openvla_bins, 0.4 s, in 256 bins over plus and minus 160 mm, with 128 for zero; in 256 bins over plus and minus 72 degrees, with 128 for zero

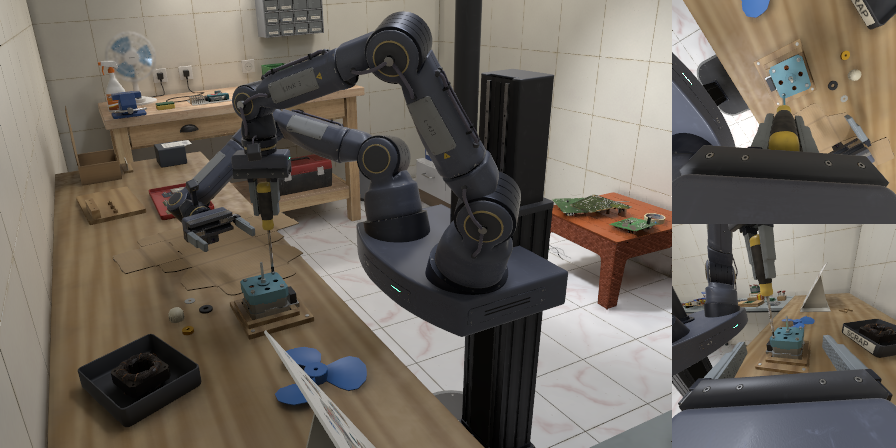R -246 32 1293, 63 33 -70, -78 27 -56, 110. L -144 -31 1178, 5 92 38, -100 1 9, 29. Base. Camera 640, -5 -92 -38

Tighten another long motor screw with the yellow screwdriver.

128 128 128 128 128 128 255 129 128 127 133 212 163 0 128 128 128
